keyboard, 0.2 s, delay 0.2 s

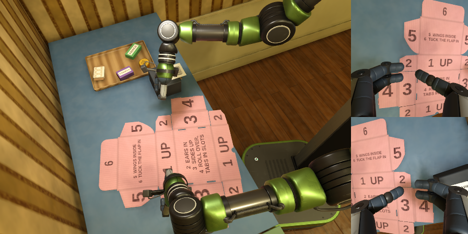R -86 796 581, -24 95 -19, -12 17 98, 20, tips 0 -19 130, 12 18 130, -12 18 130. L -54 795 205, -27 95 15, -3 -17 99, 20, tips 0 19 129, 12 -18 131, -12 -18 131. Base. Camera 921, -3 86 52, 100 3 0

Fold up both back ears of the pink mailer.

R> f17 L> f17 x1
